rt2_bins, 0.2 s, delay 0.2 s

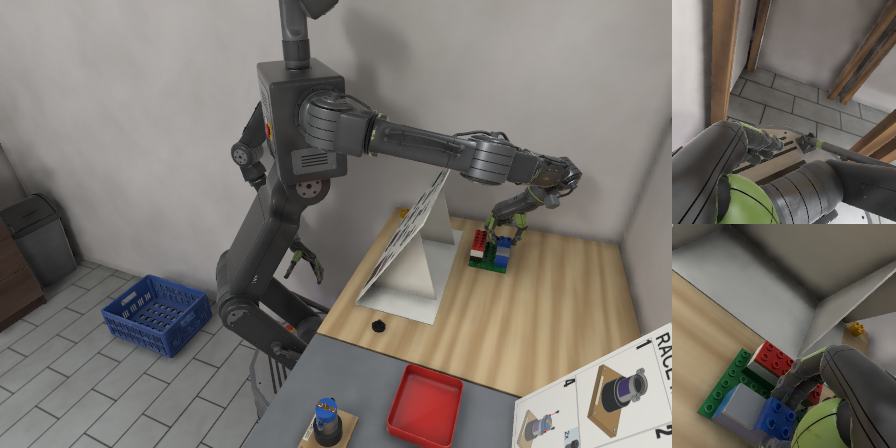R 496 -258 845, 4 -4 -100, -78 63 -5, 29, tips 15 23 124, 24 67 125, 6 67 124, -10 43 56, -22 41 51. L -9 111 556, -35 -70 -63, -94 27 21, 96, tips 15 12 123, 21 -106 124, 4 -106 125, -12 -107 122, -28 -104 102. Base. Camera -156 -1000 1464, 21 83 -53, 96 -27 -4

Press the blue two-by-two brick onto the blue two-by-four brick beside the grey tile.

0 128 128 128 128 128 128 147 128 128 128 128 129 128 128 129 128 128 127 131 128 127 131 128 128 128 128 128 128 0 128 128 128 128 128 128 128 128 128 128 128 128 128 128 128 128 128 128
